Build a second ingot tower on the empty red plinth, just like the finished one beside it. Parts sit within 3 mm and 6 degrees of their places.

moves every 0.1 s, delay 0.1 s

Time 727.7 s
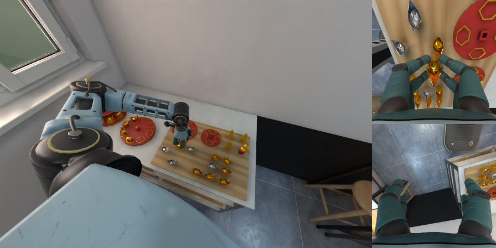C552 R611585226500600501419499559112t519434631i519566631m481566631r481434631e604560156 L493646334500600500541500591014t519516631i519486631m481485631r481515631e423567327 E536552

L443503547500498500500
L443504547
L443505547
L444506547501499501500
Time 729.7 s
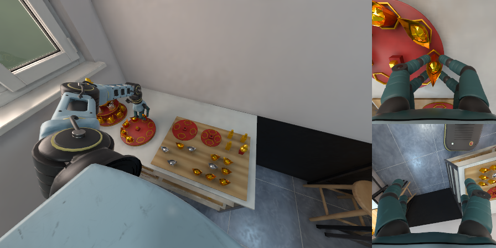C552 R611585226500600501419500559112t519434631i519566631m481566631r481434631e604560156 L428660390500600500536500593014t519516631i519486631m481484631r481515630e418567324 E536552

Lr500499500
hold
Lm500502499
hold
L501499498
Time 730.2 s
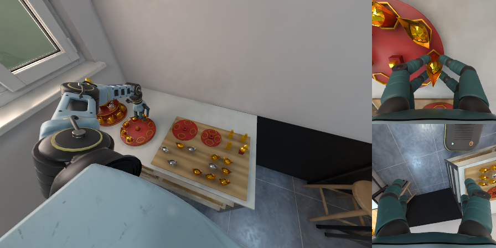C552 R611585226500600501419500559112t519434631i519566631m481566631r481434631e604560156 L428660390500600500536500593014t519516631i519486631m481485631r481515631e418567324 E536552

hold
hold
Lr500498499
Lm500501500
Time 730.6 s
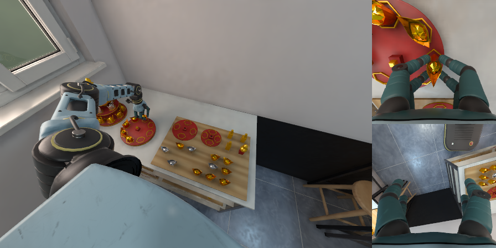C552 R611585226500600501419500559112t519434631i519566631m481566631r481434631e604560156 L429660389500600500536500593014t519516631i519486631m481485631r481515631e417567324 E536552

hold
hold
L499503499500497500500
L499507498500495500500
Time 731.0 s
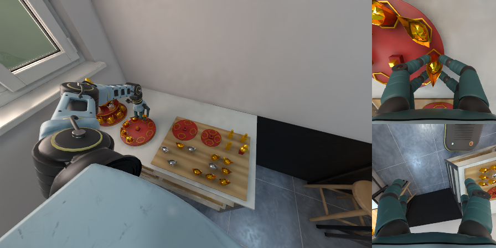C552 R611585226500600501419500559112t519434631i519566631m481566631r481434631e604560156 L429660389500600500536500593014t519516631i519486631m481484631r481515630e417567324 E536552

L499510498500495500500
L500509499500496500500r500499500
L501506499
L500504499
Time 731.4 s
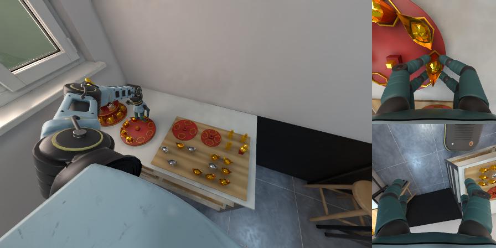C552 R611585226500600501419500559112t519434631i519566631m481566631r481434631e604560156 L429663389500600500531500595014t519516631i519486631m481484631r481515630e419568324 E536552

hold
L500500499501500500500
hold
hold
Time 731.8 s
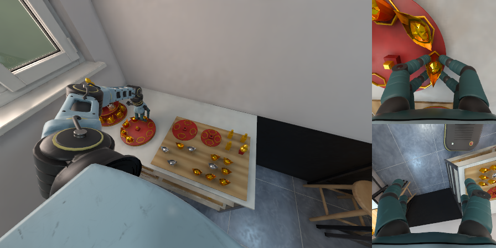C552 R611585226500600501419500559112t519434631i519566631m481566631r481434631e604560156 L429664389500600500530500595014t519516631i519486631m481485631r481515631e419569324 E536552

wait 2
Li500501500m500501500r500499500
Lt500501500i500499500m500499500r500501500
Lt500504500i500497500m500496500r500504500
L499496499t500506500i500494500m500494500r500506500
L500490499t500512500i500485500m500487500r500513500
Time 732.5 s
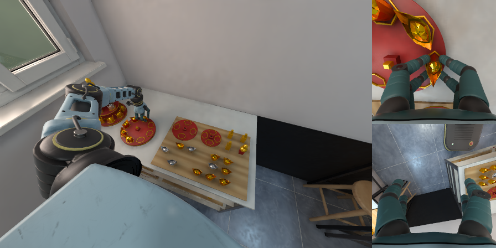C552 R611585226500600501419500559112t519434631i519566631m481566631r481434631e604560156 L429664389500600500530500595017t519518631i519485631m481483631r481516631e419569324 E536552

L500478498i500487500
L503466496m500492500
L511460487r500504500
L522460476499501499500t500501500
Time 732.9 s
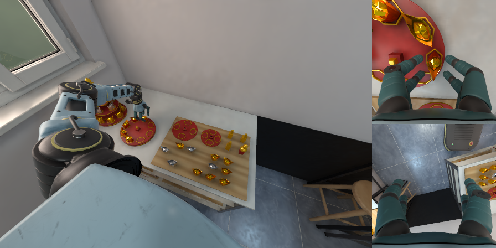C552 R611585226500600500419500559112t519434631i519566631m481566631r481434631e604560156 L429658389500600501530500595041t519529631i519471631m481472631r481528631e416565323 E536552

L533468464m500499500
L542478456499502499500
L547490450499502500500
L549499447499502500500
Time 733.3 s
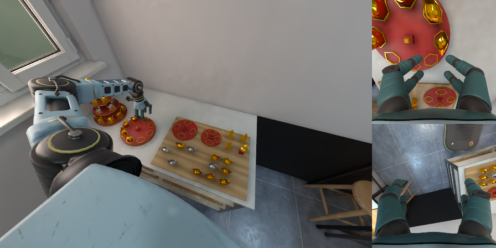C552 R611585226500600500419500559112t519434631i519566631m481566631r481434631e604560156 L438647380500600501531499595043t519530631i519470631m481470631r481530631e408558318 E536552

L550503446499502500500
L550503445499502499500
L551502445499503499500
L551501445
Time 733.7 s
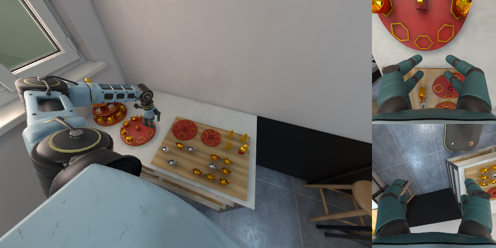C552 R611585226500600500419500559112t519434631i519566631m481566631r481434631e604560156 L453647363499600501533499594043t519530631i519470631m481470631r481530631e405557315 E536552

L551501446499502499500
L551501446499502499500
L550500446
L550500446499502499500e522515517
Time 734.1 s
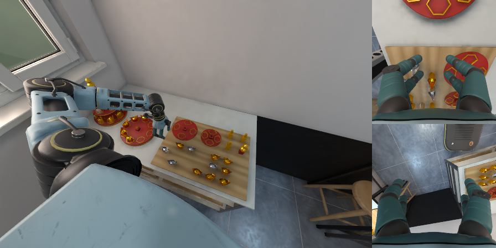C552 R611585226500600500419500559112t519434631i519566631m481566631r481434631e604560156 L470648346500600501536499593043t519530631i519470631m481470631r481530631e407559317 E536552

L549500446499502499500e528515520
L550500447499503500500e534519522
L549500447
L549500447500502500500
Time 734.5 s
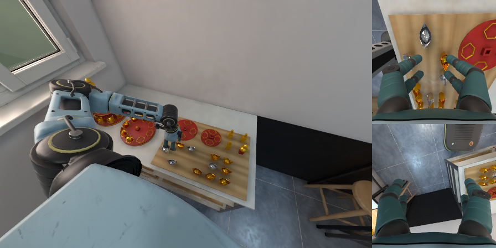C552 R611584226500600501419500559112t519434631i519566631m481566631r481434631e604560156 L486648329500600500538500593043t519530631i519470631m481470631r481530631e416564323 E536552

L549501447500502499500
L549502447500502499500
L545506451499502499500
L539510457499502499500
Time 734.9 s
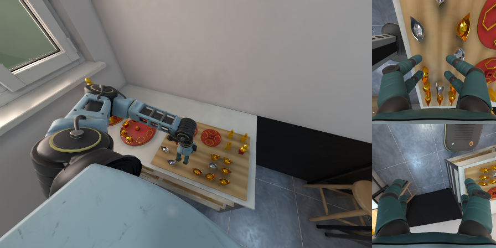C552 R611584226500600501419500559112t519434631i519566631m481566631r481434631e604560156 L502648312500600501540500592043t519530631i519470631m481470631r481530631e431573329 E536552

L529514468e540520501
L519516479
L509514488500501500500
L503510495
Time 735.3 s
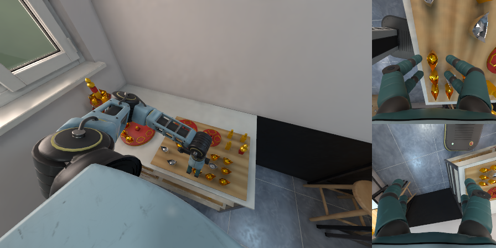C552 R611585226500600501419500559112t519434631i519566631m481566631r481434631e603560156 L513652300500600500541500591043t519530631i519470631m481470631r481530631e445581330 E536552

L500506498
hold
L499501500500500499500
hold
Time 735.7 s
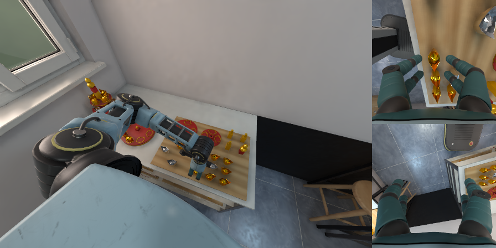C552 R611584226500600501419500559112t519434631i519566631m481566631r481434631e603560156 L514655299499600500542500591043t519530631i519470631m481470631r481530631e447582330 E536552

hold
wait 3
L498500500
hold
hold
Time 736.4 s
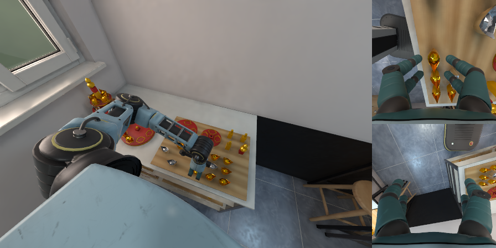C552 R611584226500600501419500559112t519434631i519566631m481566631r481434631e603560156 L514655299500600500542500591043t519530631i519470631m481470631r481530631e446582330 E536552

hold
L499511500500498500500t500494500i500506500m500506500r500494500
L499521500500496500500t500488500i500512500m500512500r500488500
L499527500500495500500t500488500i500512500m500512500r500488500
L498526500500496500500t500499500i500502500m500502500r500498500
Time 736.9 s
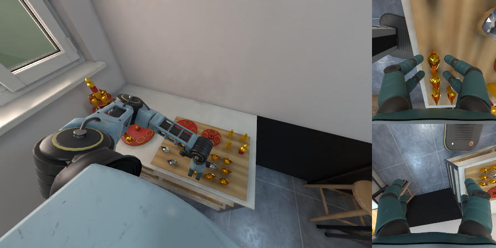C552 R611584226500600501419500559112t519434631i519566631m481566631r481434631e603560156 L514658299500600500541500591033t519524631i519475631m481475631r481525631e447583329 E536552

L498519500500497500500t500499499i500503499m500504499r500497499
L498513499t500499500r500498500
Lt500497500i500504499m500504499r500496499
hold
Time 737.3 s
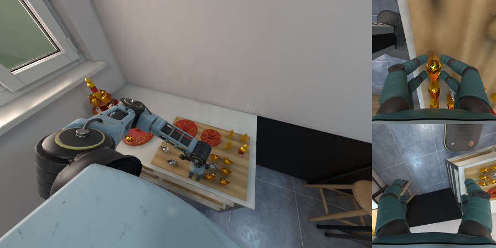C552 R611584226500600501419500559112t519434631i519566631m481566631r481434631e603560156 L514665299500600500537501593022t519519630i519481630m481481631r481519631e447586328 E536552

hold
Li500500501r500500501
Lt500499500i500501500m500501500r500499500
Lt500498500i500501501m500501501r500499501
Lt500499500i500501500m500501500r500499500
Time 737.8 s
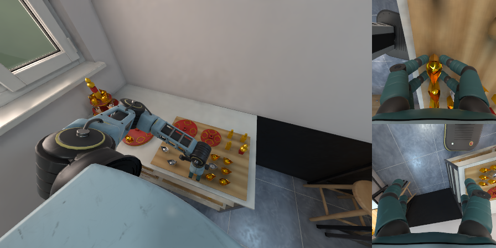C552 R611584226500600501419500559112t519434631i519566631m481566631r481434631e603560156 L514666299500600500537500593017t519516631i519483631m481484631r481516631e447587328 E536552

L499498500m500500501
L499491500500499500500t500499500i500502500m500501500r500498500
L496482503500498500500
L488474511500495500500m500502499
L477469520500491499500i500502499r500498499
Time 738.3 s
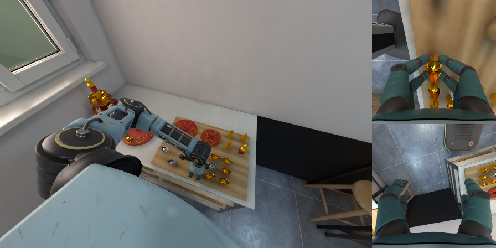C552 R611584226500600501419500559112t519434631i519566631m481566631r481434631e603560156 L514663299500600500536500593016t519516631i519484631m481484631r481515631e446586328 E536552

L465467530500488500500
L455468537500486500500t500498499
L449472541500485500500
L445477542500484500500
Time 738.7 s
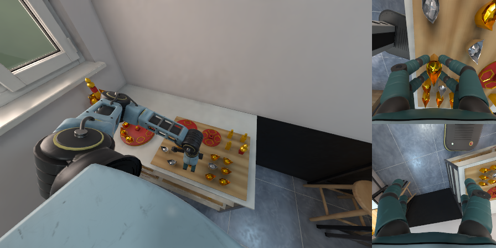C552 R611584226500600501419499559112t519434631i519566631m481566631r481434631e603560156 L505653308500600500525500597015t519516631i519485630m481485630r481515631e434578329 E536552

L442483542500484500500t500499500
L440487541500484501500
L438492540500484501500
L437495538500484501500
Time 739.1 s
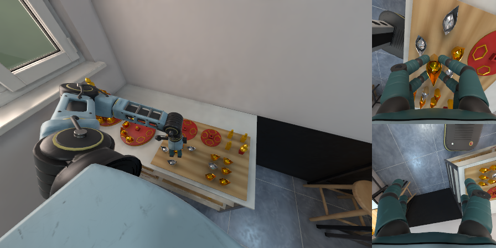C552 R611584226500600501419499559112t519434631i519566631m481566631r481434631e604560156 L487647321501600500508500600015t519515631i519484630m481485630r481515630e415566322 E536552

L436498537501484501500
L435500535501484501500
L434504532501484500500
L433507530500484500500
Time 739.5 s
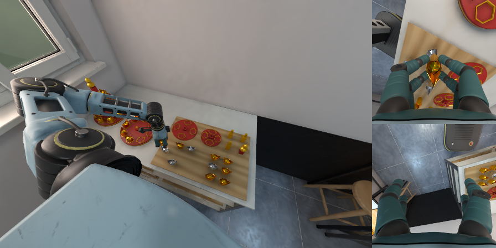C552 R611584226500600501419500559112t519434631i519566631m481566631r481434631e604560156 L467646334500600500490500599015t519515631i519484630m481485630r481515630e403555312 E536552

L433512528500484500500e484485478
L433515526500485501500
L439519522501486501500
L446521517501487501500r500499500
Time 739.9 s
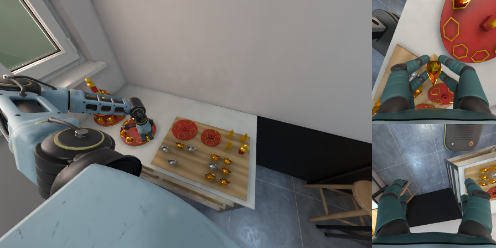C552 R611585226500600501419500559112t519434631i519566631m481566631r481434631e604560156 L446650344501600499472501596015t519515631i519484630m481485630r481515630e397549305 E536552

L461522512501490500500
L474521507501493500500
L487517503
L494512501500498501500
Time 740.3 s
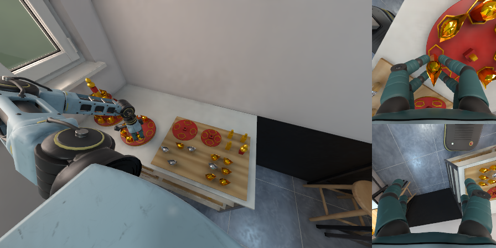C552 R611585226500600501419500559112t519434631i519566631m481566631r481434631e604560156 L431657349501600500460501592015t519515631i519484630m481485630r481515631e397549304 E536552

hold
hold
hold
hold
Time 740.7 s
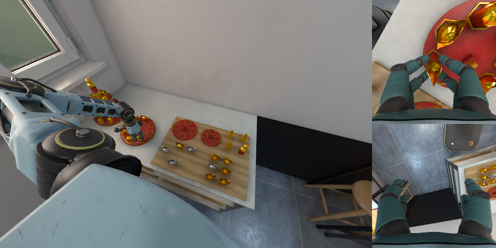C552 R611585226500600501419500559112t519434631i519566631m481566631r481434631e604560156 L429660349500600500459500591015t519515631i519484630m481485630r481515631e398551306 E536552

hold
Lm500501500
L501500498
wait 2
L500499499
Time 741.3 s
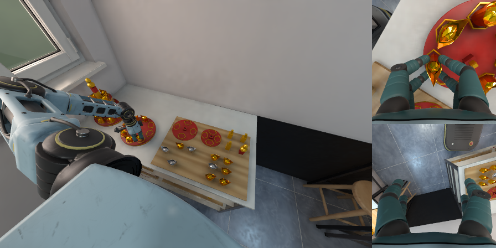C552 R611585226500600501419500559112t519434631i519566631m481566631r481434631e604560156 L430660349500600500459500591015t519515631i519484630m481485631r481515631e398551306 E536552

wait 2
L500503499
L500507499
L500509499
L500508499
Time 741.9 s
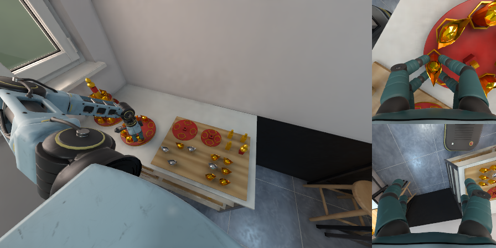C552 R611585226500600501419500559112t519434631i519566631m481566631r481434631e604560156 L430661349500600500459500591015t519515631i519484630m481485631r481515631e398551306 E536552

L499506500501500500500
hold
hold
L500500499
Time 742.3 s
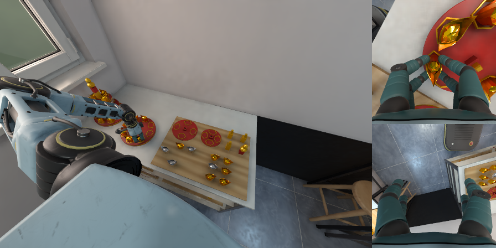C552 R611585226500600501419500559112t519434631i519566631m481566631r481434631e604560156 L430663349500600500459500591015t519515631i519484630m481485631r481515631e399552307 E536552

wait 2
Li500501500
Lt500501500i500501500m500501500r500501500
Lt500502500i500498500m500498500r500502500
L500499499t500505500i500496500m500495500r500505500
L500495499t500510500i500489500m500489500r500511500
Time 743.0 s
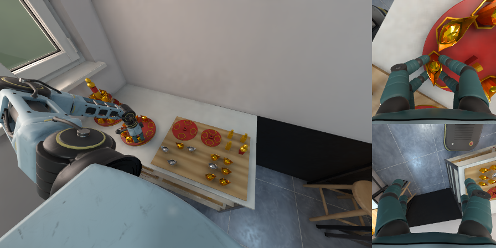C552 R611585226500600501419500559112t519434631i519566631m481566631r481434631e604560156 L430663349500600500459500591016t519516631i519484631m481484631r481516631e399552307 E536552

L500489499t500512500i500488500m500487500r500513500
L500477499i500490500
L503465498500501500500
L514458493500504500500
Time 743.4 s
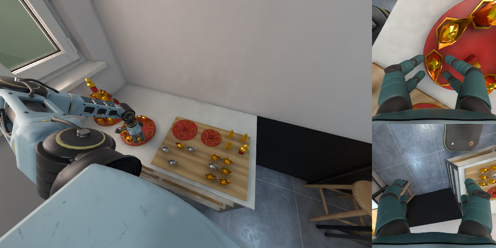C552 R611585226500600500419500559112t519434631i519566631m481566631r481434631e604560156 L430659349500600500459500591041t519529631i519472631m481471631r481529631e397549304 E536552

L527459487500506500500
L542469480499509500500
L554481475499510500500
L562494471499512500500
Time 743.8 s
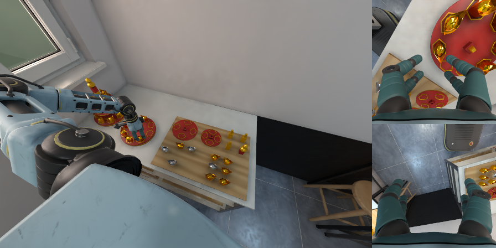C552 R611585226500600501419500559112t519434631i519566631m481566631r481434631e604560156 L437648346500600501464499593043t519530631i519470631m481470631r481530631e395546302 E536552

L566502469500512499500
L567505467500512499500
L567504466500512499500
L566502465500512499500
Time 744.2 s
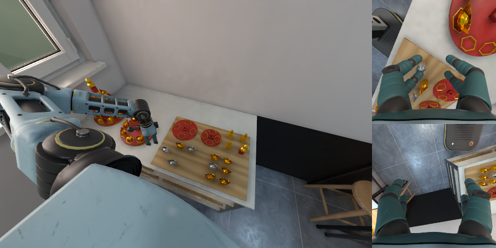C552 R611585226500600500419500559112t519434631i519566631m481566631r481434631e604560156 L460647335499600500478500598043t519530631i519470631m481470631r481530631e401554311 E536552

L566501464500512499500
L565500464500511499500e542532534
L565500463500511500500e548533534
L564500463500512500500
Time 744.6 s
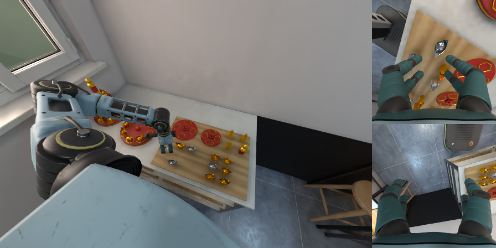C552 R611585226500600501419500559112t519434631i519566631m481566631r481434631e604560156 L479648325500600500490500599043t519530631i519470631m481470631r481530631e409562319 E536552

L564500461500512500500
L564500461500512499500
L564500460500512499500
L563500459500512499500
